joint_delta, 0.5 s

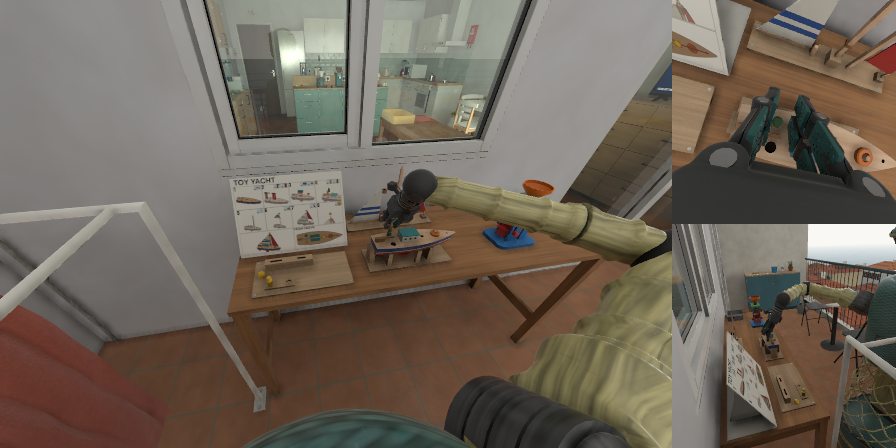R joints 132 89 54 129 68 76 58, 621 -491 154, 51 -13 -85, -26 -97 0, 23. Torso joints 525. Camera 128 -39 620, 72 -35 -60, -43 -90 0

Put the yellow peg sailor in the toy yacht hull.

R511420511526524520591509
